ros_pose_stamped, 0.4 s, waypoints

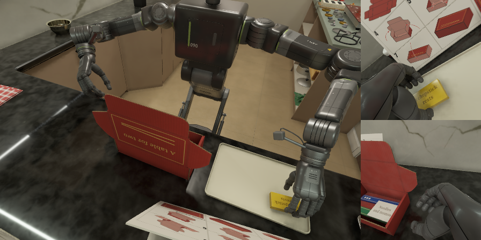R 467 -255 175, 0 64 -77, 100 1 0, 30, tips 15 25 124, 22 69 125, 4 69 125, -12 70 121, -28 72 109. L 552 447 47, 0 0 -100, -99 -11 0, 58, tips 15 -10 124, 21 -83 125, 4 -84 125, -13 -84 122, -28 -86 109. Base. Camera 919 213 621, -67 -24 -71, -37 93 4
right_pose: {position: {x: 0.4674, y: -0.2547, z: 0.1747}, orientation: {x: -0.662, y: -0.667, z: -0.242, w: 0.242}}
right_gripper: {position: 0.0297}
right_thumb: {thumb_x: 0.0151, thumb_y: 0.0246, thumb_z: 0.1242}
right_index: {index_x: 0.0216, index_y: 0.0693, index_z: 0.1252}
right_middle: {middle_x: 0.0041, middle_y: 0.0694, middle_z: 0.1253}
right_ring: {ring_x: -0.0123, ring_y: 0.0701, ring_z: 0.1213}
right_little: {little_x: -0.0278, little_y: 0.0724, little_z: 0.1093}
left_pose: {position: {x: 0.5523, y: 0.4475, z: 0.0467}, orientation: {x: -0.746, y: 0.666, z: 0.001, w: 0.001}}
left_gripper: {position: 0.0583}
left_thumb: {thumb_x: 0.0153, thumb_y: -0.0102, thumb_z: 0.1241}
left_index: {index_x: 0.0212, index_y: -0.0834, index_z: 0.1254}
left_middle: {middle_x: 0.0036, middle_y: -0.0838, middle_z: 0.1249}
left_ring: {ring_x: -0.0126, ring_y: -0.0842, ring_z: 0.1219}
left_little: {little_x: -0.0277, little_y: -0.0857, little_z: 0.1089}
base: {forward: 0.0000, left: 0.0000, turn_left: 0.000}

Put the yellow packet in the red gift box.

right_pose: {position: {x: 0.4675, y: -0.2548, z: 0.1746}, orientation: {x: -0.662, y: -0.667, z: -0.243, w: 0.242}}
right_gripper: {position: 0.0288}
right_thumb: {thumb_x: 0.0152, thumb_y: 0.0250, thumb_z: 0.1240}
right_index: {index_x: 0.0214, index_y: 0.0696, index_z: 0.1252}
right_middle: {middle_x: 0.0041, middle_y: 0.0686, middle_z: 0.1244}
right_ring: {ring_x: -0.0123, ring_y: 0.0701, ring_z: 0.1212}
right_little: {little_x: -0.0277, little_y: 0.0722, little_z: 0.1093}
left_pose: {position: {x: 0.5542, y: 0.4482, z: 0.0207}, orientation: {x: -0.745, y: 0.667, z: 0.001, w: 0.001}}
left_gripper: {position: 0.0586}
left_thumb: {thumb_x: 0.0154, thumb_y: -0.0099, thumb_z: 0.1241}
left_index: {index_x: 0.0211, index_y: -0.0837, index_z: 0.1254}
left_middle: {middle_x: 0.0036, middle_y: -0.0839, middle_z: 0.1249}
left_ring: {ring_x: -0.0127, ring_y: -0.0847, ring_z: 0.1219}
base: {forward: -0.0003, left: -0.0004, turn_left: 0.000}
